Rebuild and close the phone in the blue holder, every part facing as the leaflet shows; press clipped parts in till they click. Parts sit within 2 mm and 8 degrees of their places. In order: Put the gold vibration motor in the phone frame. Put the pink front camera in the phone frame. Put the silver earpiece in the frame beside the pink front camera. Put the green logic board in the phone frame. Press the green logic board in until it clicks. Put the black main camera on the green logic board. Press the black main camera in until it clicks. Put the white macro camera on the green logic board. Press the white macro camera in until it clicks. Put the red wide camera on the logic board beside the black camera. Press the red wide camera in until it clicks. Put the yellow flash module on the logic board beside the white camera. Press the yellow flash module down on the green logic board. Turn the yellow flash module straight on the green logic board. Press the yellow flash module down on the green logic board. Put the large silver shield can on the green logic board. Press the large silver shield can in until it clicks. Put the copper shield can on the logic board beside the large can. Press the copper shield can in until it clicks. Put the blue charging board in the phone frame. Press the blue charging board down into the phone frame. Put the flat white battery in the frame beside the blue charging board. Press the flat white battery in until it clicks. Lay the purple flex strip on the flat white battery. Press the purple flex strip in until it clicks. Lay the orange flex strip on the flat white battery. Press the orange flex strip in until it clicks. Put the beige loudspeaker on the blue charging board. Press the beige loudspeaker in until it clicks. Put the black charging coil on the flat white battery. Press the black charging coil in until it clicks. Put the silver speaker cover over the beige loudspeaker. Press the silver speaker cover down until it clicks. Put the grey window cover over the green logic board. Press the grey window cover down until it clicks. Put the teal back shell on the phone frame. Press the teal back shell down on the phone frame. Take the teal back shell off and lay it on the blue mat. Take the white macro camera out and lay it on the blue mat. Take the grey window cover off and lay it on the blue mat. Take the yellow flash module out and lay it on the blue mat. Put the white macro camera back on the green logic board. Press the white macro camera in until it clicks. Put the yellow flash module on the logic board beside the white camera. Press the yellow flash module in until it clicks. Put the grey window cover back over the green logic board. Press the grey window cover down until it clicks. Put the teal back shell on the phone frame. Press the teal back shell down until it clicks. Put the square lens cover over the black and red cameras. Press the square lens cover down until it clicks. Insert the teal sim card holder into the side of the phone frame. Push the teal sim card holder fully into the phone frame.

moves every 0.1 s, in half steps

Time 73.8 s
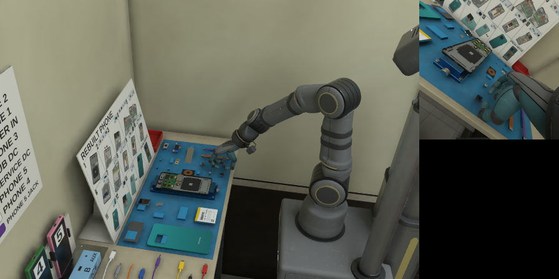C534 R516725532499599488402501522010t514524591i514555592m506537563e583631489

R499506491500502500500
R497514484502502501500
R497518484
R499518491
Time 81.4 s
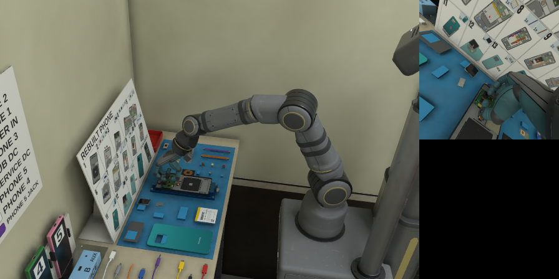C534 R473720510512598485403515520006t515526591i515553592m505536562e558638484

R500508500500498500500
R500516500
R500518500501498498500
R500516500
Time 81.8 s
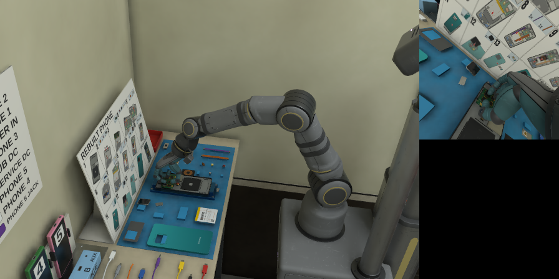C534 R473722510513598485403515519006t515526591i515553592m505536562e557638485

R500518500
R502522501
R504528501
R504532499i499502502
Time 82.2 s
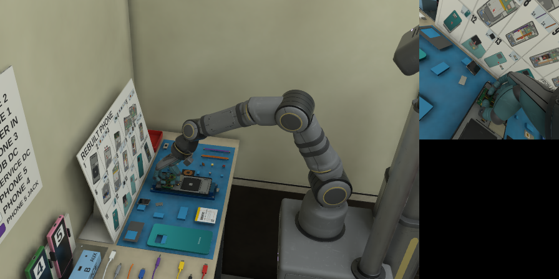C534 R472724510511598486403514519005t515526591i516551588m505536562e556639485

R506530500
Ri498504505
Ri498504507
R509524499i498505507
R508514501i498505508
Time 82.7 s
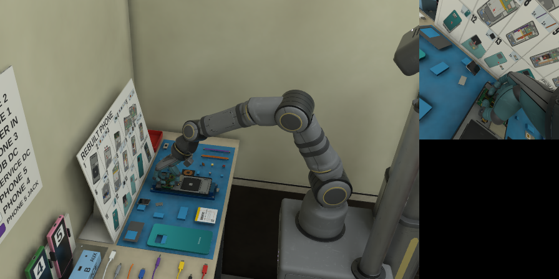C534 R472724510510598486403513519005t515526591i516550587m505536562e556639485

R506504500i497506508
R506494500i497506508
R504488501i498506506
R501484503i498506504
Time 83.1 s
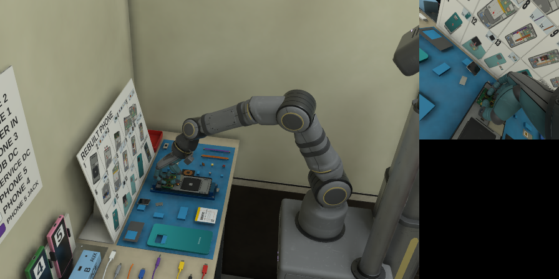C534 R473722510512598485403515519007t515526591i514554594m505536563e557639485

R499480502
R500484500i500500499
R500490500i501497497
Ri501496497
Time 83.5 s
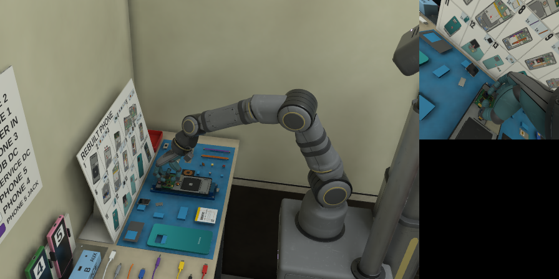C534 R473720510513598485403515519008t515526591i514555594m505536563e558638485

Ri501497498
Ri500498499
R501500503i500499499
R513500511499500502500
R529500522501500504500
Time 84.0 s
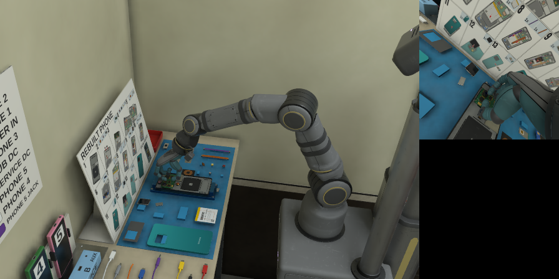C534 R474720511512598485403515519006t515526591i515553592m505536563e558638485

R551500538502502507500
R567502552501502509500
R581504562501502509500
R588506567501502509500
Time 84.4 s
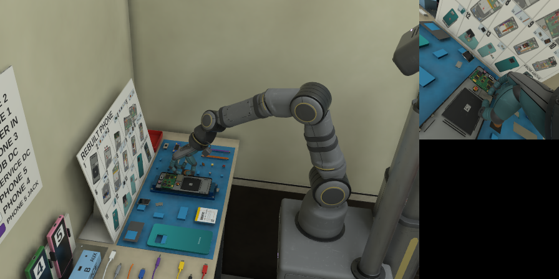C534 R484720518507599486403510520006t515526591i515553592m505536563e566634488

R590508567503502509500
R586512564503504509500
R576516557501502509500
R563518546500502506500
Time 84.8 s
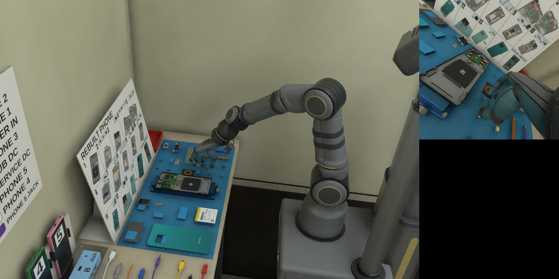C534 R501722531500599487403503522006t515526591i515553592m505536563e575632490

R542518533501500504500
R523516518
R510512509
R504508506
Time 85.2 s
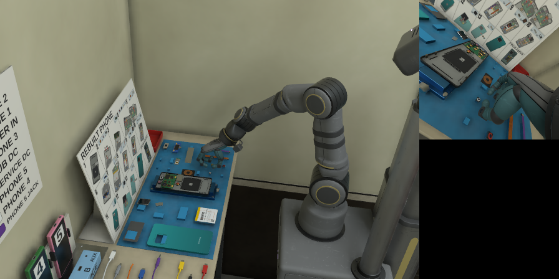C534 R505725534498599488402501522006t515526591i515553592m505536563e576632491

hold
hold
R500500500
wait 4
R498508493500502500500
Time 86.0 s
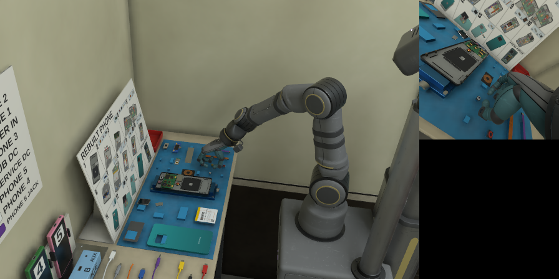C534 R506725534499599488402501522006t515526591i515553592m505536563e575632491

R497514484
R497518484502502501500
R499516491
R499512497
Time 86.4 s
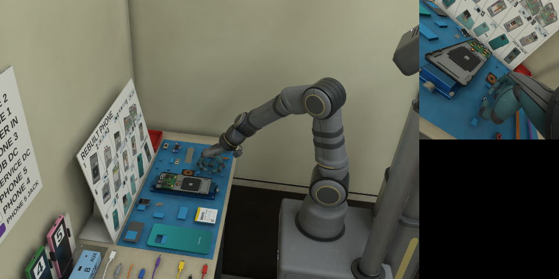C534 R505728532498599489403501523006t515526591i515553592m505536563e575632491

R499508502
R499504502
R499502502
hold
hold
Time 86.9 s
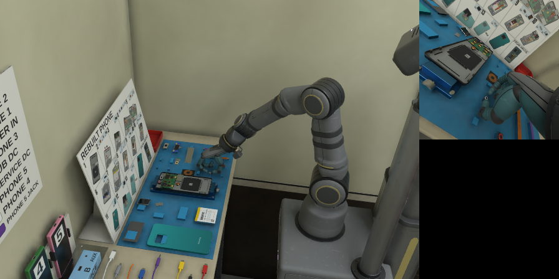C534 R505729532498599489403501523006t515526591i515553592m505536563e574633491

Rt500501500i500497500
Rt500504500i501495500
hold
Rt500504500i501495500
Rt500503500i500495500
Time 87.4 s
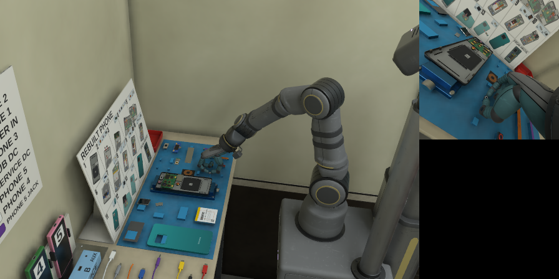C534 R505729532498599489403501523000t515529591i516548592m505536563e574633491

Rt500503500i500495500
Rt500500499i500499499
R500502500t501502497i501497497m500500498
Rm500500497
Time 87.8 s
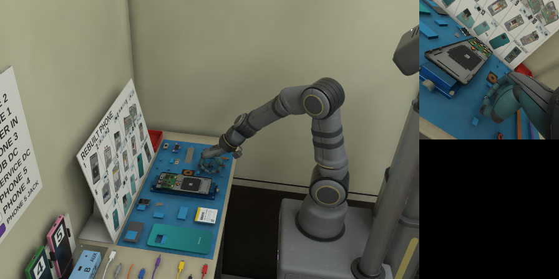C534 R505729532498599489403501523000t515530591i516546592m506536562e574633491

R500498500t501504498i501495498
R498490499t500504499m500500497
R490480497m500500497
R478472491
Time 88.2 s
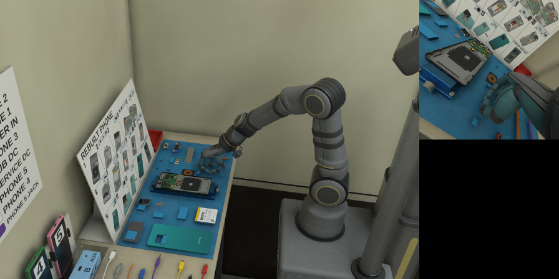C534 R505728532498599489403501523000t515529590i516546592m506536558e575632491

R452470478
R431472467t500505498m500500497
R412478461
R403484456498498499500
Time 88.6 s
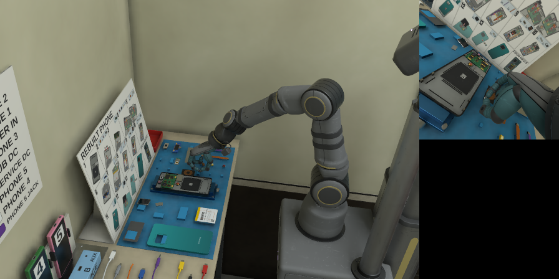C534 R494723527498599489403501523000t515529591i516546592m506536555e573633490

R399490454
R404496454
R414500459e444520484
R429502466
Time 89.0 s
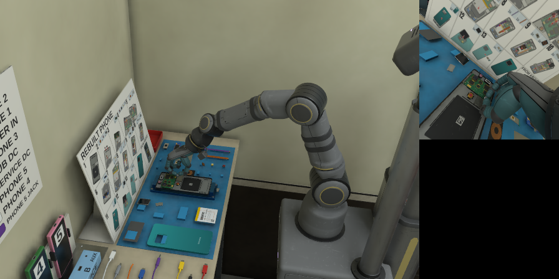C534 R479722520499599488403502522000t515530591i516546592m506536555e563636488

R451502477
R469504486
R483502494
R490502497
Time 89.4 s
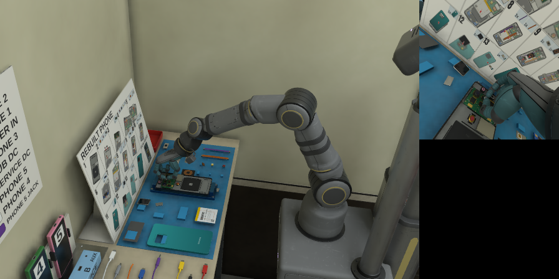C534 R470722515499599488403502523000t515530591i516546592m506536555e558638486

hold
R498500499
hold
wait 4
R499502502500504500500
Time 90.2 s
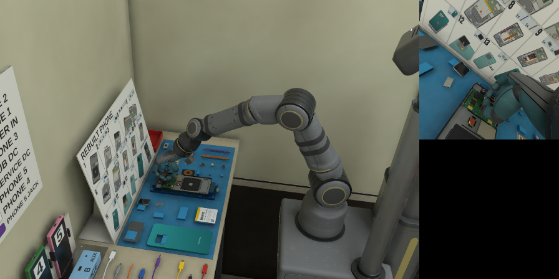C534 R470722515499599488403501523000t515530591i516546592m506536555e557638486

R499506504500508500500
R499508504500508500500
R499508502
hold
